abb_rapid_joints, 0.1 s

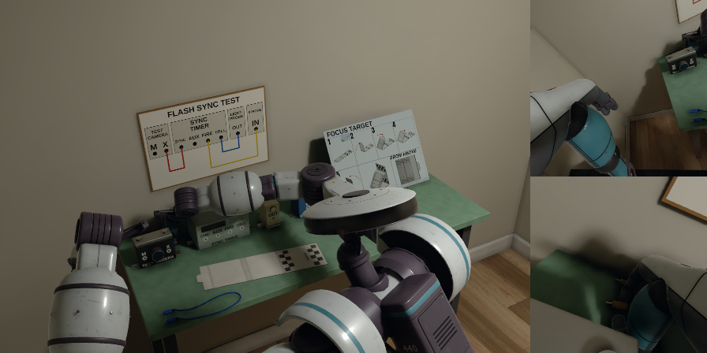R joints 123 21 -94 70 -126 67 -93, 1002 -31 -2, 8 19 -98, 91 -42 0, 13, tips 24 34 133, 26 81 135, 9 54 93. L joints 111 79 -34 120 85 -98 37, 591 424 326, 0 0 -100, -100 0 0, 119, tips 22 14 152, 30 -130 154, 6 -130 154. Torso joints 291. Base. Camera -387 816 1162, 62 -61 -50, -72 -69 -6
T_ROB_R: MoveAbsJ [123.0,21.2,-93.9,70.1,-125.8,66.7,-93.3], vmax, fine, tool0;
T_ROB_R: g_MoveTo 13.1;
T_ROB_R: Set_thumb [23.9,33.8,132.9];
T_ROB_R: Set_index [25.9,80.7,135.1];
T_ROB_R: Set_middle [8.7,53.9,93.1];
T_ROB_L: MoveAbsJ [110.7,79.0,-34.5,120.4,84.5,-97.9,36.5], vmax, fine, tool0;
T_ROB_L: g_MoveTo 119.0;
T_ROB_L: Set_thumb [21.5,13.7,151.9];
T_ROB_L: Set_index [29.9,-129.7,153.6];
T_ROB_L: Set_middle [5.8,-130.2,154.5];
Set_torso [290.8];
Set_base [0.0,0.0,0.0];

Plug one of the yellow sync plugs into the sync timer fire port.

T_ROB_R: MoveAbsJ [122.9,21.1,-94.0,70.0,-125.8,66.6,-93.3], vmax, fine, tool0;
T_ROB_R: g_MoveTo 0.0;
T_ROB_R: Set_thumb [24.9,45.8,128.8];
T_ROB_R: Set_index [27.9,68.7,130.1];
T_ROB_R: Set_middle [8.7,52.9,89.1];
Set_base [0.0,-0.2,0.0];
